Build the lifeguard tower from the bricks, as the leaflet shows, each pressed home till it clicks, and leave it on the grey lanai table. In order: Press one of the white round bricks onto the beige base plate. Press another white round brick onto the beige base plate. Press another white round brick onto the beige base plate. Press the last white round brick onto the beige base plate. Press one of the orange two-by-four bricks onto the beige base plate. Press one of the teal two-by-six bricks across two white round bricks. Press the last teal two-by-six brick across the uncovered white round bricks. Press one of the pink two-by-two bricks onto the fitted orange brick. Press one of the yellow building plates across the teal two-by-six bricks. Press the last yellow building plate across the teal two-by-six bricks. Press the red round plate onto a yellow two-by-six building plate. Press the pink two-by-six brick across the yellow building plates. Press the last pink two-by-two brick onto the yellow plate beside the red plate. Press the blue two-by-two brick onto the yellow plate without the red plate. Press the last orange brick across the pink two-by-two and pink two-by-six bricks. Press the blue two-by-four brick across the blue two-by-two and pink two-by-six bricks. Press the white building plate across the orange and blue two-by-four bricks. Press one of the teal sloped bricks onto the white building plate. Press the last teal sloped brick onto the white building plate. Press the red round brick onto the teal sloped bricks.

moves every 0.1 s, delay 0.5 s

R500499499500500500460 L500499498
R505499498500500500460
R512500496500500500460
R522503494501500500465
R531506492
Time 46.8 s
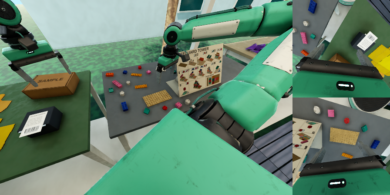C548 R534586365500600499429500430110e620512332 L410565333500600500428500431110e384522245 E456548

R540509490
R547513489 L500499499
R549519488
R547524488
R543530490
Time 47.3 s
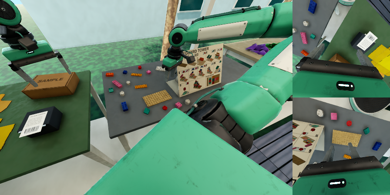C548 R541588364500600500429500430048e623512327 L411565333500600500428499431110e384522245 E456548

R537536492
R528539493
R517538495
R508531497
R503522498
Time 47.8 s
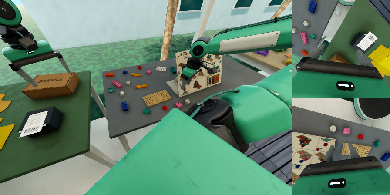C548 R566598359500600500429500430048e632508304 L410565334500600500428499431110e384522245 E456548

R501513499
R500506499
R500502499
hold
hold
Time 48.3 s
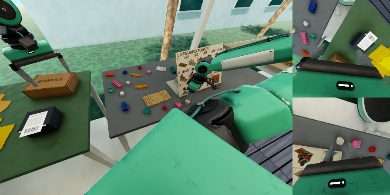C548 R577617356500600500429500430048e633510303 L410565334500600500428499431110e384522245 E456548

hold
hold
R500498498
hold
R500498498
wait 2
R500500499
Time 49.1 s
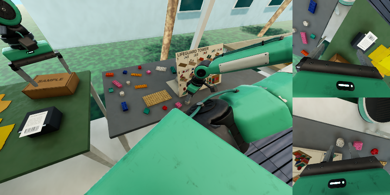C548 R577621357500600500428500430048e633511305 L410565334500600500428499431110e384522245 E456548

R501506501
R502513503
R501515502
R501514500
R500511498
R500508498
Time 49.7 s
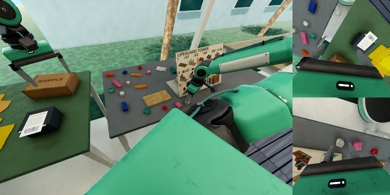C548 R577621356500600500429500430048e633511305 L410565334500600500428499431110e384522245 E456548

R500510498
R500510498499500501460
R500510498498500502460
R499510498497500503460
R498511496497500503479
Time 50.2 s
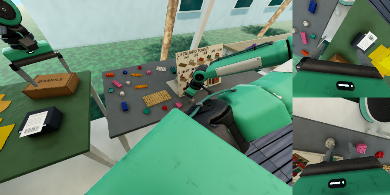C548 R578627358501600501428501430048e633513310 L410565334500600500428499431110e384522245 E456548

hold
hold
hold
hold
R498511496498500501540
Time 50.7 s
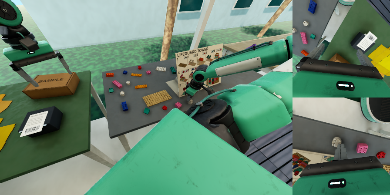C548 R579627359501600502428502430000e633513311 L410565334500600500428500431110e384522246 E456548

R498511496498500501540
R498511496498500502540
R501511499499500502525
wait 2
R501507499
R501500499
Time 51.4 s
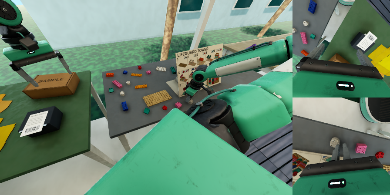C548 R578627358501600501428502430023e633513312 L410565334500600500428500431110e384522246 E456548

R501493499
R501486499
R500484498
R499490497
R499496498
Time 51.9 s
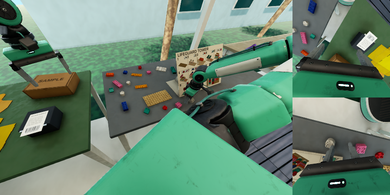C548 R578628358501600502428502430047e633513311 L411565334500600500428500431110e384522246 E456548

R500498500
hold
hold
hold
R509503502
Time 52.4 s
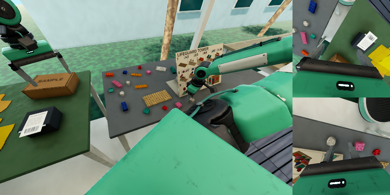C548 R578622357500600500428500430048e633511307 L410564334500600500428499431110e384522245 E456548

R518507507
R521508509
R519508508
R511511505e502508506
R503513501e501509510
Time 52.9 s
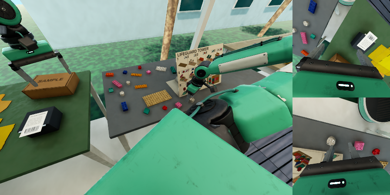C548 R578622358500600500428500430048e633511306 L410565334500600500428499431110e384522245 E456548

R500510499e500506509
R500505498500500499500e500504506
R500501499e500503504
hold
R500499499
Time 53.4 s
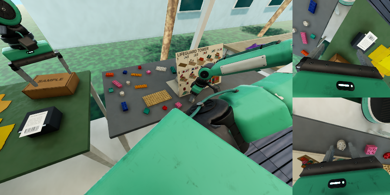C548 R587628362499600500428500430048e633512307 L410565334500600500428499431110e384522245 E456548

R500499499500500500460
R500499499500500500460
R500499499500500500465
hold
hold
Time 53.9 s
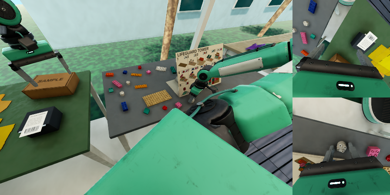C548 R587630362500600500428500430048e634514309 L410565333500600500428499431110e384522245 E456548

hold
R500491499
R499482499
R493473498501499500500
R484468499501498500500
R467472502500496500500
R451480504499495500500
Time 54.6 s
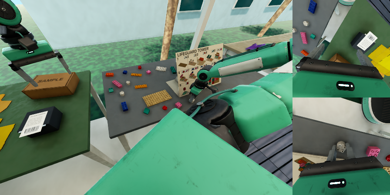C548 R587630362500600499428500430031e634514309 L410565333500600500428499431110e384522245 E456548

R443487504499494500500
R442491504500494501500
R442494503501495501500
R441495503501495500500
R441498503500494500500e482561558
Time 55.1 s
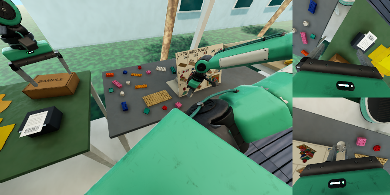C548 R576616363501600500432501427031e633511306 L410565334500600500428499431110e384522246 E456548

R442500504500494500500
R446502504500495500500
R451503502500496501500
R455506501500496501500e458573533
R457510501501495500500e453556528
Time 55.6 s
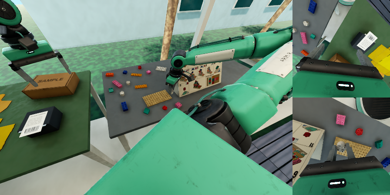C548 R544613365501600500440501420031e628526330 L410565333500600500428499431110e384522245 E456548

R466514501501495500500e464539518
R482518500
R495517499
R500512499
R500506499
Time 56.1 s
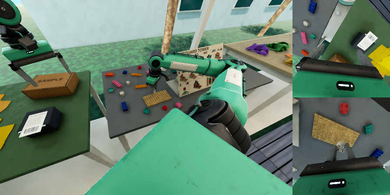C548 R517615366500600499447499415031e611568355 L410564333500600500428499431110e384522245 E456548

R500503499
hold
hold
hold
hold
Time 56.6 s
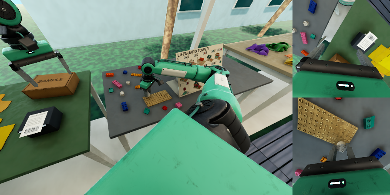C548 R510624367500600500450500414031e601580360 L411565333500600500428499431110e384522245 E456548

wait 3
R501503500
R502507501
R500508501
R498506501
R498504501
R499504501
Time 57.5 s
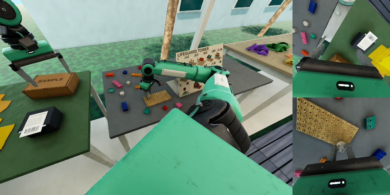C548 R510625367500600500450500414031e601580359 L411565333500600500428499431110e384522245 E456548

R499506500
R500508499
R500510499
R500510499
hold
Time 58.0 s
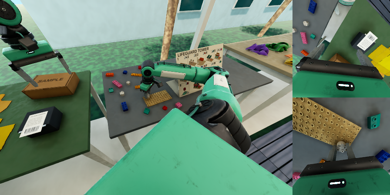C548 R509628368500600500450500414031e601581359 L411565333500600500428499431110e384522245 E456548

R500511499
hold
hold
R500505499
R500500499500500499517
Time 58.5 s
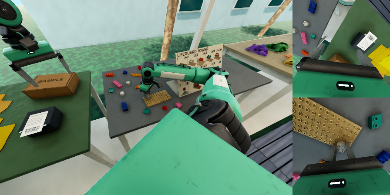C548 R509630369500600500449500414031e601582360 L411565334500600500428500431110e384522246 E456548

R500499499
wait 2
R500497498
R500491499
R499483500
R496474505
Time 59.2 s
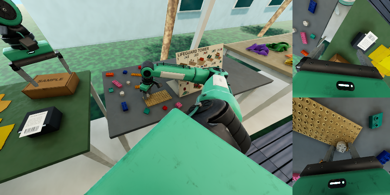C548 R509630368501600499449500414048e601582359 L411565333500600499428499431110e384522245 E456548

R492470513
R485475528
R480483540e470504515
R479492541e471500514
R482496535e474502511
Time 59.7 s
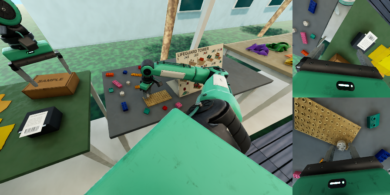C548 R509627368501600500449500414048e601581360 L411565333500600500428499431110e384522245 E456548

R487499524
R492500515
R497500507
hold
hold
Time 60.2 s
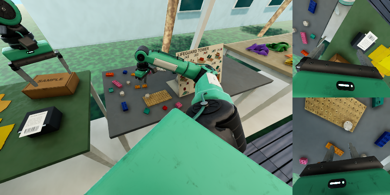C548 R501615385501600499449500414048e589582366 L411565333500600499428499431110e384522245 E456548

hold
R499498499 L500498498
R500493499e498494500 L500493498e500495502
R500486499e499487500 L500486499e500488502
R500479498e499481500 L500480498e501481502
R500475498e498479501 L500476498e502479502
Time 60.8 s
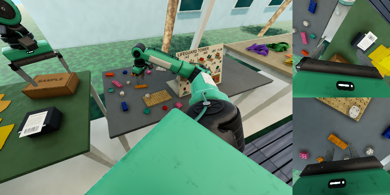C548 R497615393501600500450500414048e583583368 L411564333500600500428499431110e384522245 E456548

R500472499e497478501 L500472498e502478502
R500474499e497479501 L500474499e502479502
R500477499e498480501 L500477499e501480502
R500479499e498481500 L500479498e501481502
R500479498e498481500 L500480498e500482502
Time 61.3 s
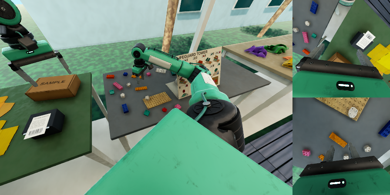C548 R497615393501600500449500414048e583585368 L411564333500600500428499431110e384523245 E456548

R500478498e498480500 L500479498e501481502
R500479499e499481500 L500479498e501481502
R500480499e499481500 L500480499e501482502
R500479498e498481500 L500479499e501481502
R500478498e498481500 L500479498e501481502
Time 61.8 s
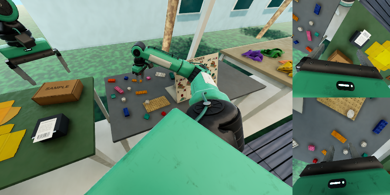C548 R497614393501600500449500414048e583584368 L411563333500600500428499431110e384522245 E456548

R500482498e499482500 L500482498e500483502
R500489499e499486500 L500489498e499488502
hold
hold
hold
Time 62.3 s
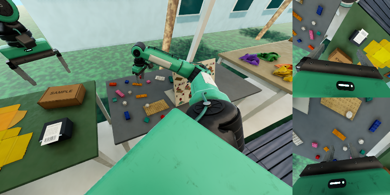C548 R497614393501600500449500414048e583584368 L411563333500600500428499431110e384523245 E456548

hold
hold
hold
B500495499
B500488498
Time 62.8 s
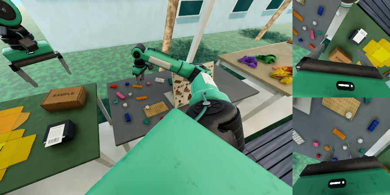C548 R497616393501600500450500414048e583584367 L411565333500600500428499431110e384522245 E456548

R502499500 B500481498
B500474497
B500467495
B501461494
B501456494
B500450493
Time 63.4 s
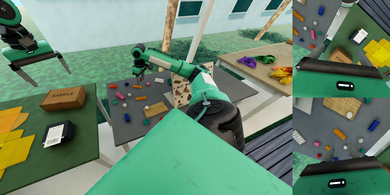C548 R497615393501600500450500414048e584584368 L411565333500600500428500431110e385522246 E456548

B500445492
B500441492
B500438492
B500435491
B501433490
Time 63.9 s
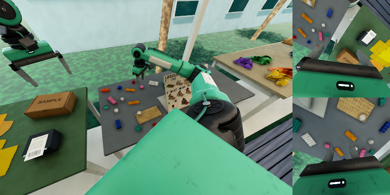C548 R497616393501600500449500414048e583583368 L411565333500600500428500431110e384522245 E456548

B501431490
B500430490
B500430491
B500432491
B500434490
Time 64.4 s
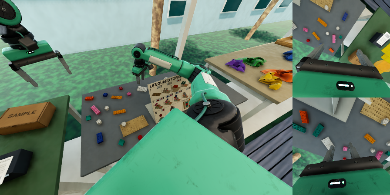C548 R497616393501600500449500414048e583583368 L411565333500600500428499431110e384522245 E456548

B500436490
B501438492
B501442492
B500447492
B500452493
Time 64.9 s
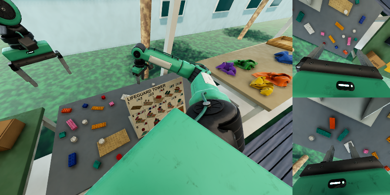C548 R497616393501600500449500414048e583583367 L411565333499600499428499431110e384522244 E456548

B500457495
B500463495
B500470495
B500477497
B500484498
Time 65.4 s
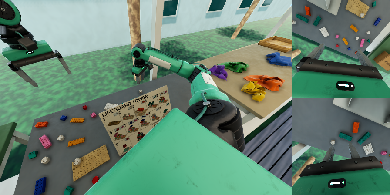C548 R497616392501600500449500414048e583583367 L411565333500600499428499431110e383522244 E456548

B500490499
hold
hold
hold
hold
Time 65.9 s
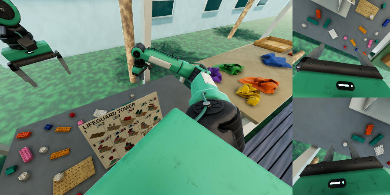C548 R496616392501600500449500414048e582583367 L410565333499600499428499431110e383522244 E456548

hold
hold
hold
hold
L500499498 E505500
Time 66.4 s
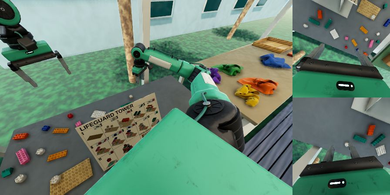C548 R497615393501600500450500414048e583583368 L411565333500600500428500431110e384522244 E456548

E523500
E553500
E587500
E616500
E634500
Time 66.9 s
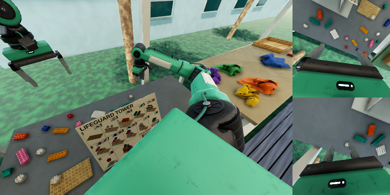C548 R497616393501600500449500414048e583583367 L411565333500600500428499431110e384522245 E456548

E638500
E629500
E607500
E575500
hold
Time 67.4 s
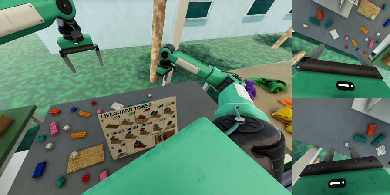C548 R548616388501600500425500434048e622583337 L448565358499600500410499457110e394522283 E474548

hold
hold
hold
hold
hold
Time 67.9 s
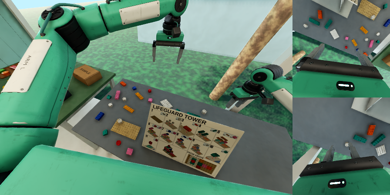C548 R635616331500600499400500493048e663583246 L537565369499600500402499520110e449522341 E511548

hold
R497502506 L491502502500500500460
R494507514 L482506506500500500460
R491514522 L471512512500500500460
R489522529 L462518516500500500465
R488532533 L454524519e462516504
R488540533 L450528521500500499500e458516502
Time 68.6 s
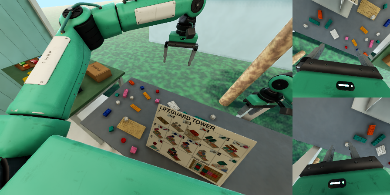C548 R641616323500600499400500499048e663583237 L545565367499600500404499526110e456522344 E515548

R490546528 L449531521e458519500
R492549521 L449534521e460520498
R495547513502500499500 L451537519
R498540507 L453539519
R499530503501500500500 L456542518
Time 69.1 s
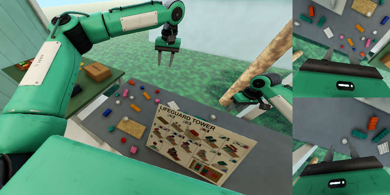C548 R636626337500600499400500499048e658590249 L529573374499600500404499526048e440528346 E515548

R499520501 L458545518
R499512499 L462548516e479523495
R500505499 L465551515e483521495
R500501499 L469553513e488525497
L473556511e492527498
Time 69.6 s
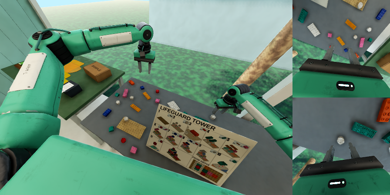C548 R633650347500600500400500499048e651600256 L505591384500600500404500527048e418539344 E515548

L479559509e498527499
L483560507e501527500
L490553504e505525501
L494545501e506522501
L498533500e508517502
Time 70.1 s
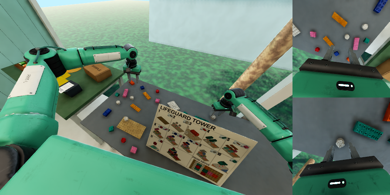C548 R633658347500600500400500499048e650603256 L482621394500600500404500527048e406552341 E515548

L499523500e506513501
L500512500e506507502
L500506499
L500501499
hold
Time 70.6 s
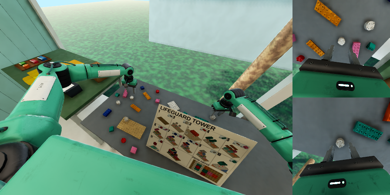C548 R633659347500600500400500499048e650603255 L474651397500600500404500527048e406566341 E515548

hold
hold
hold
R500500499 L499498498
hold
